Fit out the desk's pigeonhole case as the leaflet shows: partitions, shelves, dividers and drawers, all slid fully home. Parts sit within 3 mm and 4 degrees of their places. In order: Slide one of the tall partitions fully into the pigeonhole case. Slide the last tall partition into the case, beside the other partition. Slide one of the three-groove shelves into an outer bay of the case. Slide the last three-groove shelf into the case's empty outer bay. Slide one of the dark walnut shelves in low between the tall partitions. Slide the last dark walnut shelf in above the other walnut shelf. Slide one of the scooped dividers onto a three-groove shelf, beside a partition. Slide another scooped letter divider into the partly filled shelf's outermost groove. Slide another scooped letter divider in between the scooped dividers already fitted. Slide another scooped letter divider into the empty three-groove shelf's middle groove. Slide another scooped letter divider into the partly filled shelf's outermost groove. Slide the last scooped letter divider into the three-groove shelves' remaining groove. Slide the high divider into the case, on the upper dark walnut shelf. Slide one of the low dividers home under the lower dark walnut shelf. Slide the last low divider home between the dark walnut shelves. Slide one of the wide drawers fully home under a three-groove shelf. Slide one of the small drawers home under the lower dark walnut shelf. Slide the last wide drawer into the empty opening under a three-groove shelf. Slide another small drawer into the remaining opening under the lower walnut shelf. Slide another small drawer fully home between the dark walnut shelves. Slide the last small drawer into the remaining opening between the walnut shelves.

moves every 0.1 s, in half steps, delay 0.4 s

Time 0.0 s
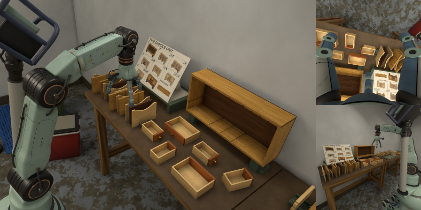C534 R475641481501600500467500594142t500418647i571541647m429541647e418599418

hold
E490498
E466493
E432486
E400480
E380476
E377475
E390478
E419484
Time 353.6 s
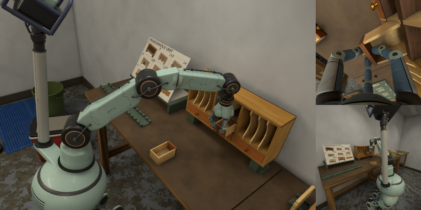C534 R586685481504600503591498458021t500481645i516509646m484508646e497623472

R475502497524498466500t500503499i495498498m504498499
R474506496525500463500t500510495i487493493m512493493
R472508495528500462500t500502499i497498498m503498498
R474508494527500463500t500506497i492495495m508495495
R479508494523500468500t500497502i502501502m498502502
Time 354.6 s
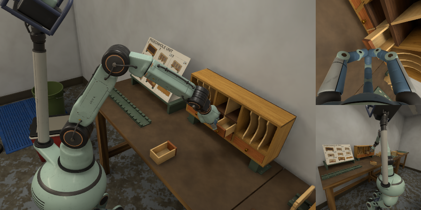C534 R578679481550578536583468453001t500490645i507504644m492504644e467596467

R518544516508498490500t500511495i487492492m513493492
R538532530t500497502i503502502m497502502
R551512540501500498500t500496502i505503503m496503503
R554502543
R555500541i504502501
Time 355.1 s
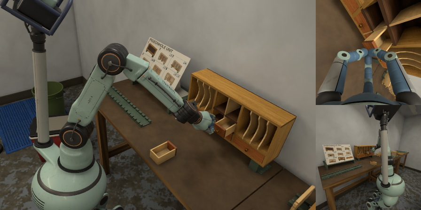C534 R576683482564562546576459449000t500491645i506503644m493504644e465594466

R543500532
R529498520i501501500
R520498514
R516498513
hold
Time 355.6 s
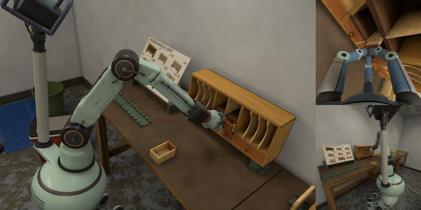C534 R590686492564561546576459449007t500488646i510505646m490506647e475601468

hold
Ri502501501
hold
R498500499i502501502
R478490491i503501502
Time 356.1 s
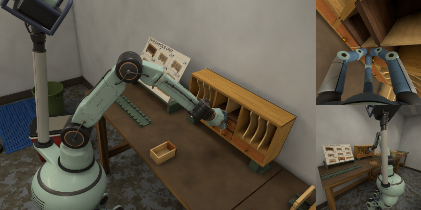C534 R594686495564561546576459449007t500488646i509505646m490506647e479604470

R455482482497498501500t500494500i508504501m495503500
R433490478488486504500t500491500i508505500m492505500
R425506483479476509500
R427520488472468511500
R432526493469464514500
R434528493468464515500i500500499
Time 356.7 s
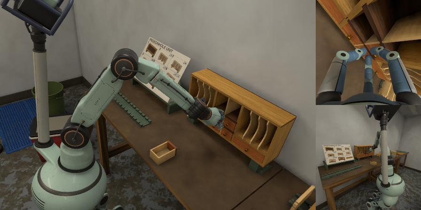C534 R587684492563562546577458451014t500485646i514508647m487507647e474600469

R436528494469466514500
R436526494469466514500
R438526495468464515500
R438526493467464517500
R438526493467466517500
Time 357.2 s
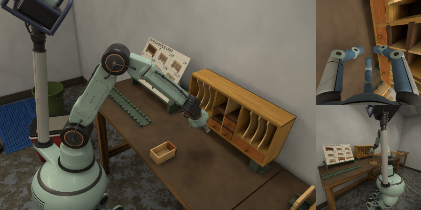C534 R567690490542580543590459488026t500479646i518511647m482511647e467596469

R438526495468466515500
R439524495468466515500
R440524494468466515500
R442524494468468515500
R453518494476474512500
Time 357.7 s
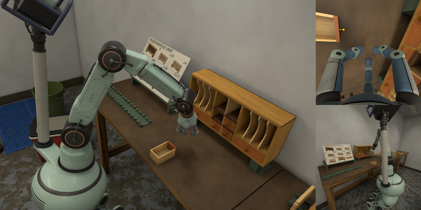C534 R549698487518595526592474529026t500479646i518511646m482511647e463594471

R467512496483482510500
R482508497489490506500
hold
hold
hold
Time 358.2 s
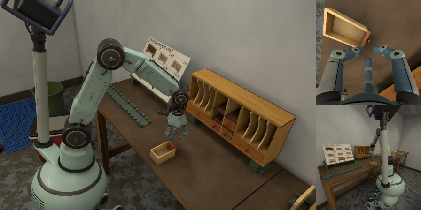C534 R534704485502600503582497558026t500479646i518511646m482511647e460593474

R500522500
R500544500
R501552503501500498500
R499552502
R500544500
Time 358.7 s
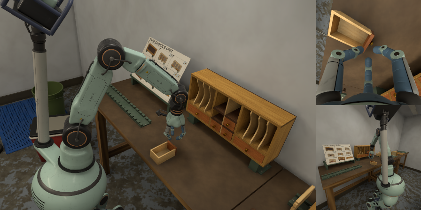C534 R533705485500600500580500560026t500479646i518511646m482511647e460594475

R500536500
R500530500
R498528499
R500516500
hold
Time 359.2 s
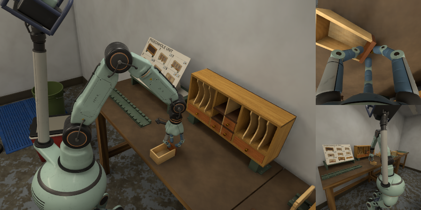C534 R533718485500600500580500560026t500479646i518511646m482511647e467597477

R500500500
hold
Rt500505500i497498500m504497500
hold
Rt500505500i496498500m504497500
Rt500505500i496498500m505497500
Rt500505500i496498500m505497500
